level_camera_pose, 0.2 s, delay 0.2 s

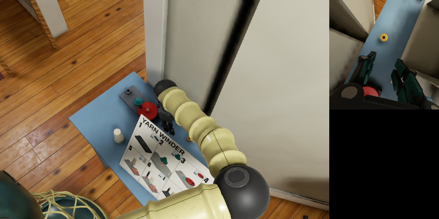R 74 1063 463, 17 98 -12, -58 1 -82, 50. Camera 1167, 3 89 45, 100 -4 0
R519766366517598488442501418050

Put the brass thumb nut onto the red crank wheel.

R535773358502600498422501437050
